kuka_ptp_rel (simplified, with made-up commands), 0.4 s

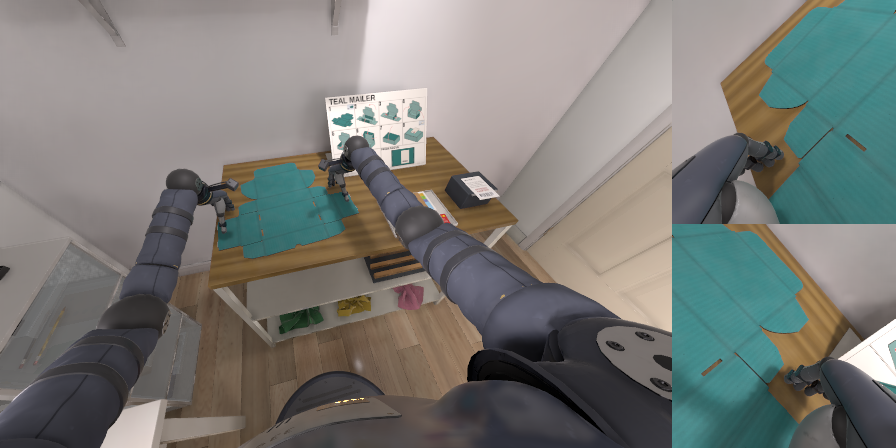R joints 59 6 -23 38 26 -66 -8, 737 -181 861, -15 -5 -99, 95 27 -16, 96, tips 15 -12 123, 21 106 124, 4 106 125, -13 107 122, -28 104 102. L joints 48 12 -21 60 21 -76 7, 697 215 860, -16 1 -99, -98 7 16, 96, tips 15 12 123, 21 -106 124, 4 -106 125, -13 -107 122, -28 -104 102. Torso joints 716. Base. Head -14 50. Camera 125 -19 1423, 62 -16 -77, -24 -97 0

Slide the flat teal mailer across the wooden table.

R: PTP_REL {A1 -3.99, A2 0.67, A3 -0.28, A4 5.59, A5 -0.80, A6 -0.97, A7 1.94}
L: PTP_REL {A1 -2.84, A2 -0.09, A3 -0.33, A4 2.99, A5 -0.90, A6 0.10, A7 1.47}
